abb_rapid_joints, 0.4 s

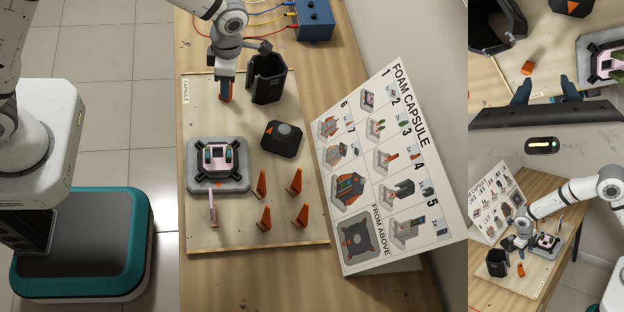R joints -17 27 104 0 49 23, 561 148 133, 0 0 -100, -11 -99 0, 53. Torso joints 513. Base. Camera 531 -489 911, 5 48 -87, 100 -3 4
MoveAbsJ [-16.6,27.4,103.6,-0.3,48.9,22.9], vmax, fine, tool0;
g_MoveTo 53.0;
Set_torso [513.0];
Set_base [0.0,0.0,0.0];

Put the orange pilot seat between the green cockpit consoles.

MoveAbsJ [-20.4,31.0,98.9,-0.1,50.3,51.3], vmax, fine, tool0;
Set_base [0.1,0.0,0.0];
